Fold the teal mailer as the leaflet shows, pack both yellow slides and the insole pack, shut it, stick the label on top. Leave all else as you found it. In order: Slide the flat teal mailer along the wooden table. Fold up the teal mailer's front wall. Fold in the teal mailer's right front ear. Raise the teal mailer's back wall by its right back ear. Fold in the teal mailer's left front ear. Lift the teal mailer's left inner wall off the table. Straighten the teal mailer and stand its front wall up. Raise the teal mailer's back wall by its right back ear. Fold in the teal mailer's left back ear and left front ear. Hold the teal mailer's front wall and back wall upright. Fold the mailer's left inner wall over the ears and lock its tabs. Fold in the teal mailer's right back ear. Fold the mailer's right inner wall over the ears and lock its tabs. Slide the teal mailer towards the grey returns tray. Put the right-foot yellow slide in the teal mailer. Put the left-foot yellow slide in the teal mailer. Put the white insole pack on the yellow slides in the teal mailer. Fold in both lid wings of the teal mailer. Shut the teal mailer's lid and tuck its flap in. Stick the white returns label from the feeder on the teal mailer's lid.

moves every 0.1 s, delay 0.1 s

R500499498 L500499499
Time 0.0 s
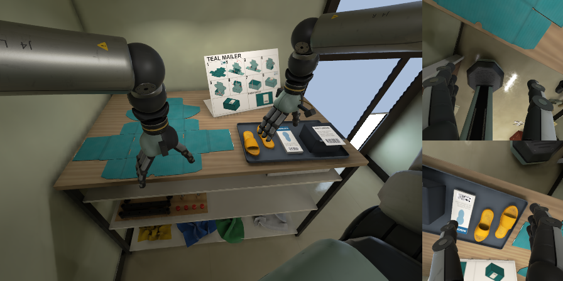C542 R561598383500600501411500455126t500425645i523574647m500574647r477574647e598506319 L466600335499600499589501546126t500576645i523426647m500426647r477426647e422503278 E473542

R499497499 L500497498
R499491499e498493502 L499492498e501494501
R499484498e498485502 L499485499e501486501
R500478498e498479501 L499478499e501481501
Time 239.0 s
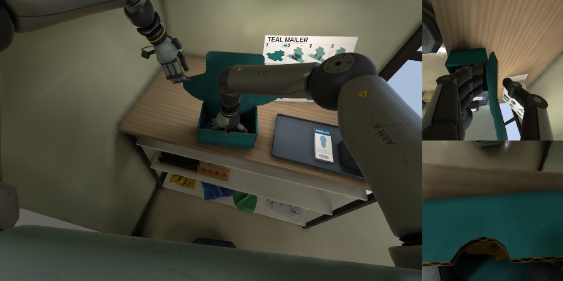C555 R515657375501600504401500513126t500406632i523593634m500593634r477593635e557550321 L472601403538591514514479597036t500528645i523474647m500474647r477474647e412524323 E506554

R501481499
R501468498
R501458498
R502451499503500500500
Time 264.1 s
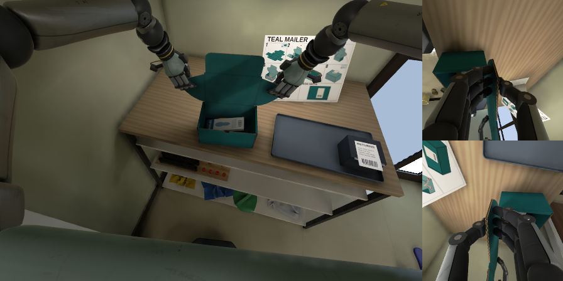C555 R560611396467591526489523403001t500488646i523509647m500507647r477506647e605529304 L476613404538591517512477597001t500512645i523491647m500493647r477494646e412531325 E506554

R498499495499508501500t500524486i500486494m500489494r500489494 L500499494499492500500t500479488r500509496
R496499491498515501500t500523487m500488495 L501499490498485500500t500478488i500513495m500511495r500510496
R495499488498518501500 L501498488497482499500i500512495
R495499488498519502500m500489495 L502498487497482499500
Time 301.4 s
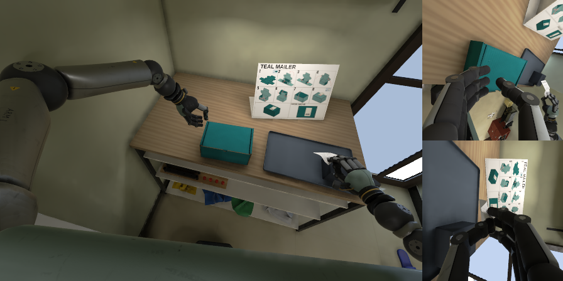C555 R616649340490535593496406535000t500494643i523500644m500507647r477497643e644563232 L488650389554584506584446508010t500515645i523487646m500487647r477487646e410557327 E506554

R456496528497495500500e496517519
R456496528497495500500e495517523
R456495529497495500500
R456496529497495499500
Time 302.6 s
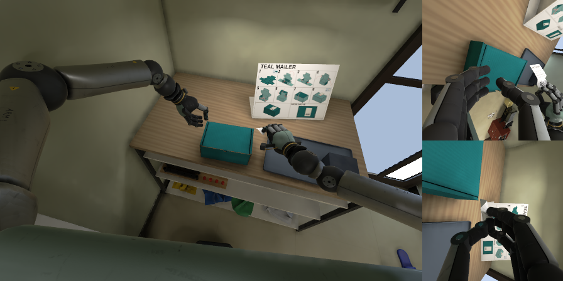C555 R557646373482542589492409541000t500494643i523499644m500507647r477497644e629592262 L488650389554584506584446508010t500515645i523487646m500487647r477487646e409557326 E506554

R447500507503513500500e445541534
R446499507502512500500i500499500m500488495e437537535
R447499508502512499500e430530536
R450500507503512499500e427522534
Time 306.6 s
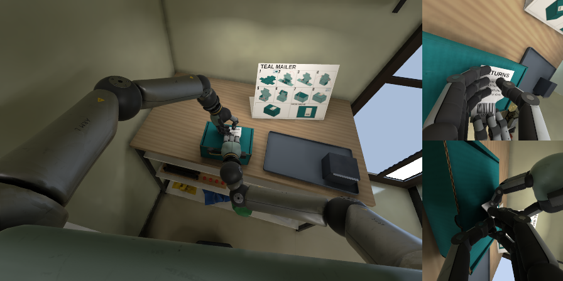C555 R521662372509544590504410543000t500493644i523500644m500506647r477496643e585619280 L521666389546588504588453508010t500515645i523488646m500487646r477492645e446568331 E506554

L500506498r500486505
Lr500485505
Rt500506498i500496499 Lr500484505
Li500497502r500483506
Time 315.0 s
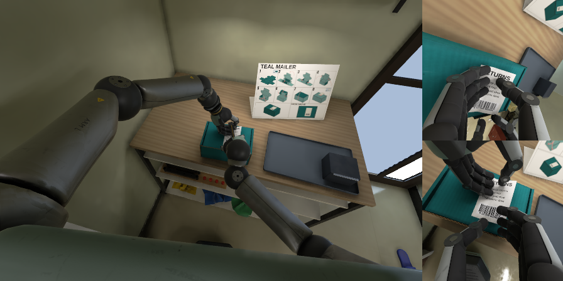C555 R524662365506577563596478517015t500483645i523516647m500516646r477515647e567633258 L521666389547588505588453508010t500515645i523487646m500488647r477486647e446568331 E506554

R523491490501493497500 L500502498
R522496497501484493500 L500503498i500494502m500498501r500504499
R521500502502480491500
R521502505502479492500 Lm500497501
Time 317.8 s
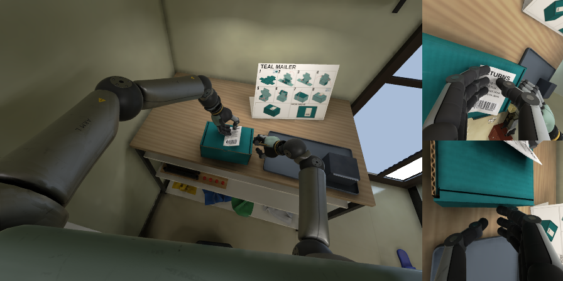C555 R556679373470577556512445583015t500483645i523516647m500516646r477515646e563634256 L522666390546588506588453508011t500515645i523486646m500486647r477486647e447568331 E506554

L517503493r500507497
L516503493i500492503r500508497
L516502493m500496501
L516502493i500493503
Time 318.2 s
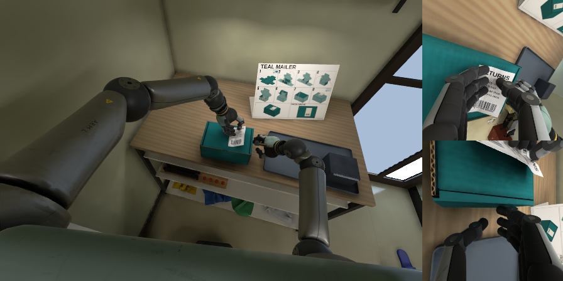C555 R556679373470577556512445583015t500483645i523516647m500516646r477515646e563634256 L528666389546589506588454508012t500515645i523485647m500486647r477485647e451568330 E506554

L515502493500500499500r500509496
L511502494m500497501
Li500494503
Lr500509496
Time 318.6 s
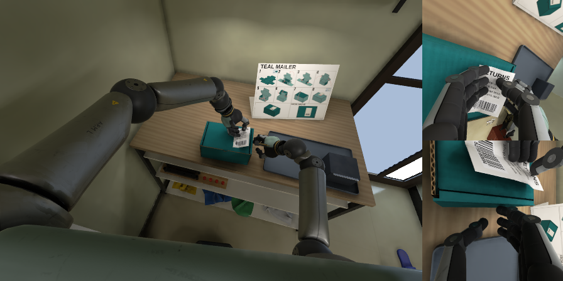C555 R556679373470577556512445583015t500483645i523516647m500516646r477515646e563634256 L533666387546588507588453508012t500515645i523485647m500486647r477486647e454569329 E506554

Li500494503m500498501r500510496
hold
L498501497i500494502
L495500498
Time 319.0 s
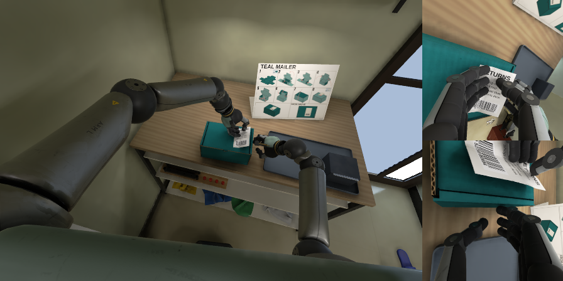C555 R556679373470577556512445583015t500483645i523516647m500516646r477515646e563634256 L533666387546588507588453508011t500515645i523487647m500487647r477486647e454569329 E506554

L493500499r500509495
L491500500
L490500500500500500500r500507496
L490501500i500493502r500506497
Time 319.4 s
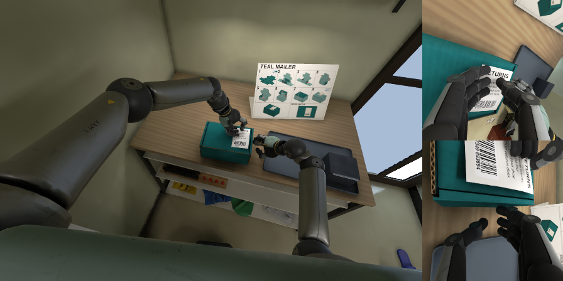C555 R556679373470577556512445583015t500483645i523515647m500516646r477515646e563634256 L530666387547588506588453507008t500515645i523487647m500489646r477489645e452568330 E506554

L493501500m500493503
Lr500505498
Lm500492503
Lm500491503r500504499
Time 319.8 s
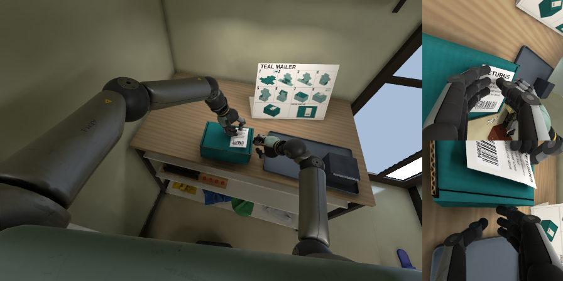C555 R556679373470577556512445583015t500483645i523515647m500516646r477515646e563634256 L528666388547588506588453507008t500515645i523487647m500489646r477489646e450568330 E506554

L497500499
L493501499m500491503r500504499
L489501499r500504498
L487501500m500491502r500504498
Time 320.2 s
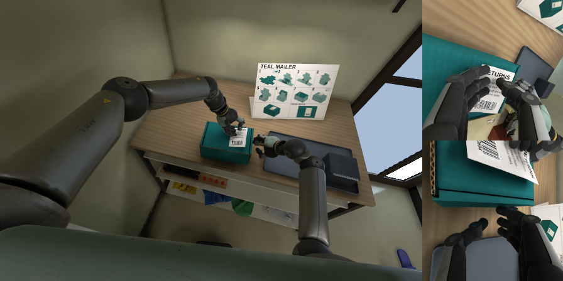C555 R556679373470577556512445583015t500483645i523515647m500516646r477515646e563634256 L527666388547588506588453507009t500515645i523486647m500488646r477488647e449568330 E506554

L487500500
L488500500i500495501m500491502r500504498
L488501500500500500500
L487501500i500496501m500492503
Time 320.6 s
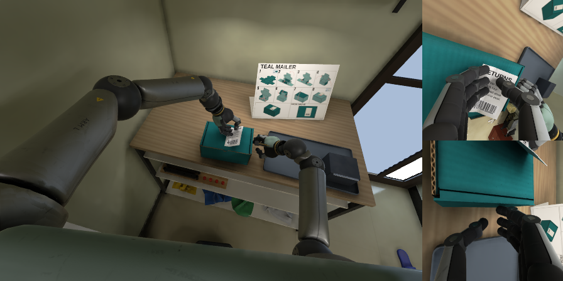C555 R556679373470577556512445583015t500483645i523515647m500516646r477515646e563634256 L523666388547588506588453507011t500515645i523485647m500486646r477487647e445567331 E506554

L488500500
L491500500i500497501m500493503r500504498
hold
Li500498501
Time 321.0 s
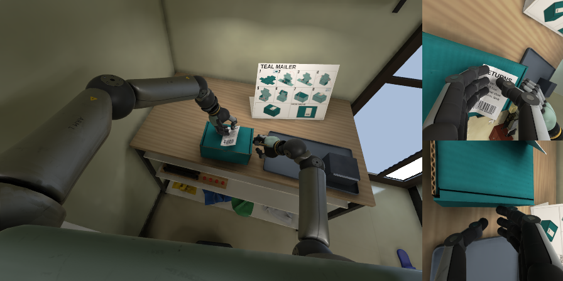C555 R556679373470577556512445583015t500483645i523515647m500516646r477515646e563634256 L519666389547588506588453507011t500515645i523485647m500487647r477487647e442567331 E506554

hold
Li500498501
L499500498500498500500i500499501
L499500498500496500500
L498500498500496500500
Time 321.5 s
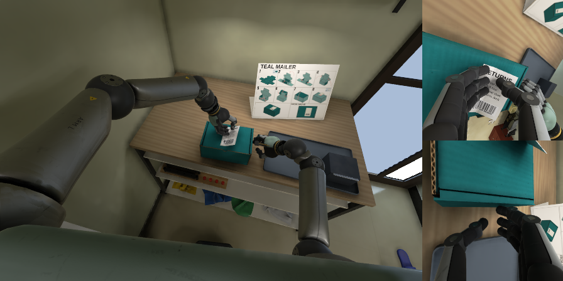C555 R556679373470577556512445583015t500483645i523515647m500516646r477515646e563634256 L519666389547588507588453508011t500515645i523485647m500487647r477487647e441567331 E506554

L498499498500496500500
L498497497500496500500i500499500
L499493496
L501489493i500501499
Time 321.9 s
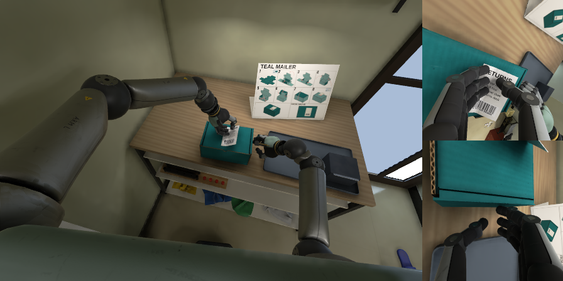C555 R556679373470577556512445583015t500483645i523515647m500516646r477515646e563634256 L519666388546588510587453513011t500515645i523485648m500487647r477487647e439567331 E506554

L504488489499502500500i500502499
L509492482498504500500m500498501r500502499
L512498478498506500500m500500499r500501499
L509500484499505500500m500501499
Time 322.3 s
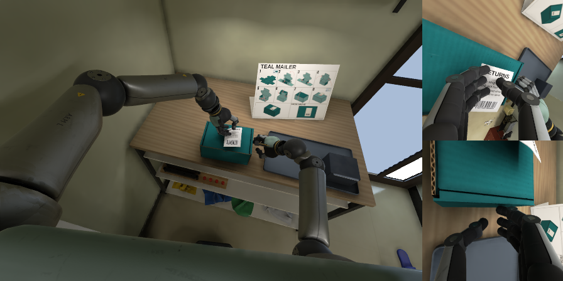C555 R556679373470577556512445583015t500483645i523515647m500516646r477515646e563634256 L521662384546588508587453511016t500515645i523486647m500481649r477490645e437564331 E506554

Lm500502499r500499500
L499499498m500503499
Lm500503499r500498501
Lm500503499r500498501
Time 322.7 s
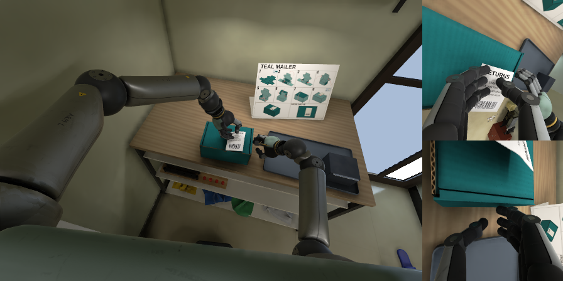C555 R556679373470577556512445583015t500483645i523515647m500516646r477515646e563634256 L523662380547588505588453508014t500515645i523487647m500483648r477490645e437564331 E506554

Lm500503499r500498501
Lr500498501
hold
Lr500499501
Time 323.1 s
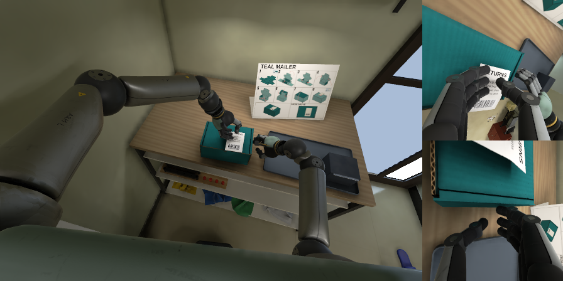C555 R556679373470577556512445583015t500483645i523515647m500516646r477515646e563634256 L523662380547588505588453508011t500515645i523487647m500486647r477488646e437564331 E506554

Lr500499501
R500496498t500502500i500498500m500499500r500498500 L499499501
R504485495t500501500i500499500m500501500r500499500 L496501509
R507474492501499499500t500505498i500497499m500498499r500497499 L493502516
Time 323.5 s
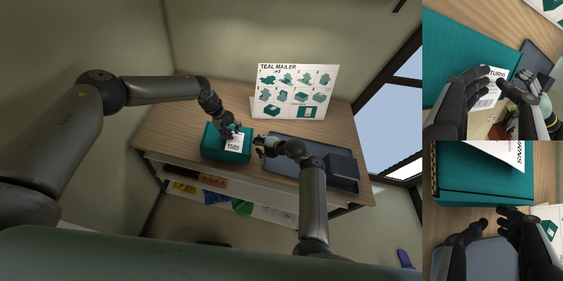C555 R556678373470577556512445583015t500483645i523515647m500516646r477515646e563634256 L523662380547588505588453508011t500515645i523487647m500487646r477486647e438564331 E506554

R502471491502496497500t500501500i500499500m500499500r500499500 L492503517r500501500
R493473491503493494500m500501500 L494504514501500500500
R483475491505489490500t500505498i500497499m500498499r500497499 L496505508
R475478491506486487500t500512495i500493498m500494498r500494498 L498505502
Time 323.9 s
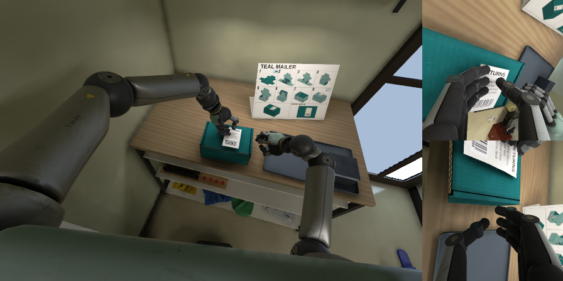C555 R557667369470577557505442581012t500485644i523513646m500515646r477513646e562634256 L520664388547588505588453508011t500515645i523487647m500487646r477486647e442566331 E506554

R472481491506485485500t500501501i500499501m500498501r500499501 L499505499
R471483494506486487500t500500501i500500501m500501501r500500501 L499504499
R466489499505490491500t500503499i500498499m500499500r500498499
R460495504503494495500t500497501i500501500m500501500r500501500 Lr500500499
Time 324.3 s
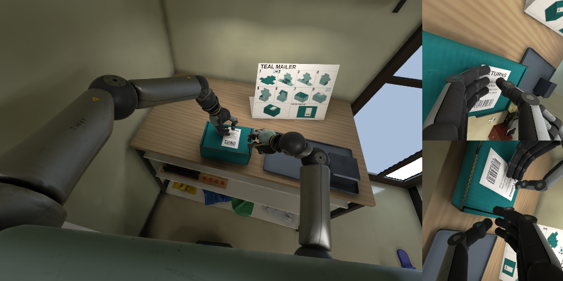C555 R546659367474577558476437574005t500490643i523511646m500512646r477511646e563634253 L520666389547588506588453508010t500515645i523487646m500487646r477487647e443567331 E506554

R455501509m500499500 L500500499r500501499
R455506512i500503501m500500501
R463512512 Lm500499501
R475515510 Li500499501
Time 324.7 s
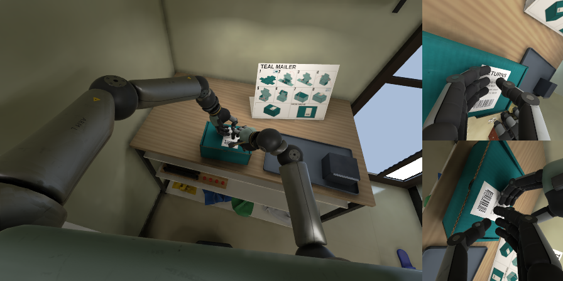C555 R528659371475577558469437571007t500488644i523511646m500512646r477511646e565634255 L520667389547588506588453508010t500515645i523488646m500488646r477487647e444567331 E506554

R488513506t500499501
R495509502 Lm500498501
R499507500 Li500498501
R500506499
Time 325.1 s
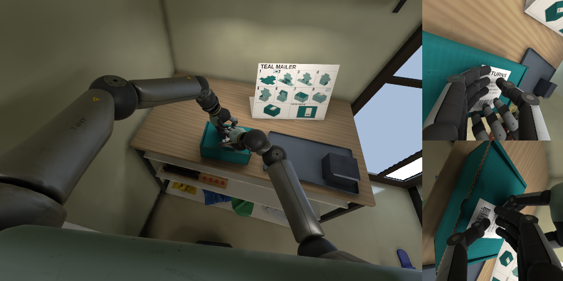C555 R521665374475577558469436571008t500486645i523512646m500512647r477512646e567633258 L520667389547588506588453508010t500515645i523488646m500488646r477486647e443567331 E506554

Lr500502499
Lm500498501
Rt500497501
Li500497501m500497501r500503499
